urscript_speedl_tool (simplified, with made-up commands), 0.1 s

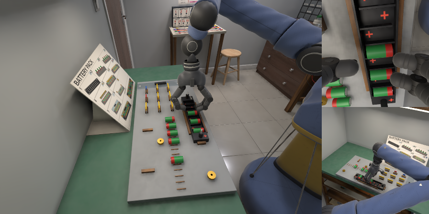R 112 445 508, 3 97 -23, 100 -5 -8, 44, tips 0 -34 159, 15 32 160, -15 32 160. Base. Camera 1332, -3 64 77, 100 5 0

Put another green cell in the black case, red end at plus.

speedl(in_tool([-0.025, -0.090, -0.032, -0.06, 0.47, -0.38]), a=5)
rq_move(181)
set_thumb([0.000, 0.000, 0.000])
set_index([0.000, 0.000, 0.000])
set_middle([0.000, 0.000, 0.000])
set_base([0.000, 0.000, 0.00])
